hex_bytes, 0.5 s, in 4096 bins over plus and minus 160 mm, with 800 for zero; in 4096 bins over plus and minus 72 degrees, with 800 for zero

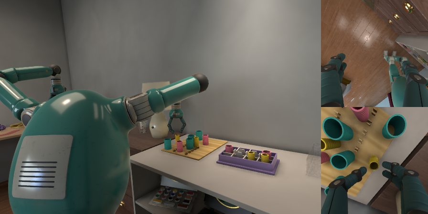R 85 309 1198, -2 100 0, -98 -2 17, 35, tips 0 -26 145, 12 25 147, -12 26 147. L -641 104 1173, 0 100 0, 99 0 -17, 126, tips 0 75 145, 12 -74 147, -12 -74 147. Base. Camera 404, -1 12 99, 100 7 0

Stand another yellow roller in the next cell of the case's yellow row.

8047E6900800800800CE38008408008007C68018007C0801800800800800800800000800800800800800800800800800800800800
